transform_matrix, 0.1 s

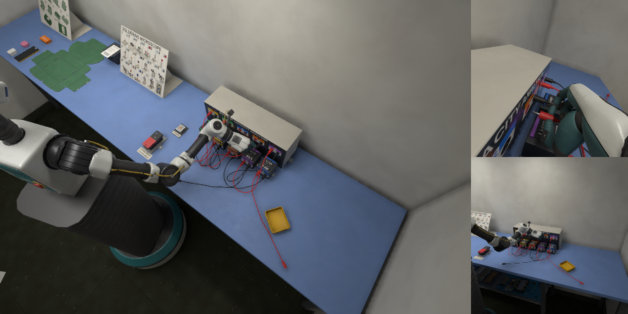R 439 -675 120, 28 -38 -88, -35 -89 28, 2, tips 18 35 106, 19 57 107, 6 46 62, -10 43 56, -22 42 51. Base. Camera -210 -829 1207, 46 17 -87, 30 -95 -3
matrix: 0.893 -0.353 0.280 0.439 -0.234 -0.894 -0.383 -0.675 0.385 0.276 -0.881 0.120; gripper: 0.002; thumb: 0.018 0.035 0.106; index: 0.019 0.057 0.107; middle: 0.006 0.046 0.062; ring: -0.010 0.043 0.056; little: -0.022 0.042 0.051
base: 0.000 0.000 0.000

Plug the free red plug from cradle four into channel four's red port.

matrix: 0.893 -0.353 0.279 0.438 -0.234 -0.894 -0.382 -0.675 0.384 0.276 -0.881 0.121; gripper: 0.000; thumb: 0.019 0.041 0.103; index: 0.020 0.050 0.104
